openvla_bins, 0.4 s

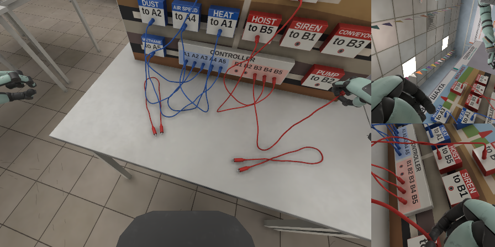R 426 -78 449, 19 4 98, -46 -88 13, 0, tips 14 32 90, 16 45 92, 5 38 53. L -307 -75 330, 67 -19 71, -62 38 69, 6, tips 15 -26 90, 15 -53 92, 6 -36 62. Base. Head 0 46. Camera 502, 0 -53 -85

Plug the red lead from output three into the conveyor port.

124 103 114 154 52 79 1 128 128 128 128 128 128 128 128 128 128 128 128 128 128 128 22 128 128 128 128 128 128 128 128 128 128 128 128 128 128
